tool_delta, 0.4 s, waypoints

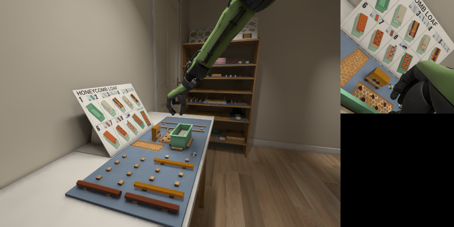R 31 179 724, 10 97 21, -91 0 42, 20, tips 15 29 125, 24 64 125, 6 65 125, -10 41 66. Base. Camera 330, 0 25 97, 100 1 0

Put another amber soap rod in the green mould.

R612502507483511546501t499500500i500500500m500500500r500500499 B500500500
